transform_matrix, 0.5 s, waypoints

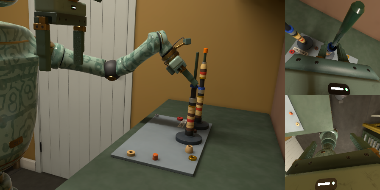R 462 -192 360, 0 0 -100, 0 -100 0, 110. L 690 345 252, 72 12 -69, 17 -99 0, 30. Base. Camera 764 -660 428, -26 94 -24, 96 28 6
right matrix: 1.000 0.001 -0.001 0.462 0.001 -1.000 0.000 -0.192 -0.001 0.000 -1.000 0.360; gripper: 0.110
left matrix: 0.678 0.168 0.716 0.690 0.116 -0.986 0.122 0.345 0.726 0.001 -0.688 0.252; gripper: 0.030
base: 0.000 0.000 0.000

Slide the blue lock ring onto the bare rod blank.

right matrix: 1.000 0.001 0.000 0.462 0.001 -1.000 -0.002 -0.191 0.000 0.002 -1.000 0.360
left matrix: 0.684 0.163 0.711 0.690 0.115 -0.987 0.115 0.345 0.720 0.002 -0.694 0.211; gripper: 0.021
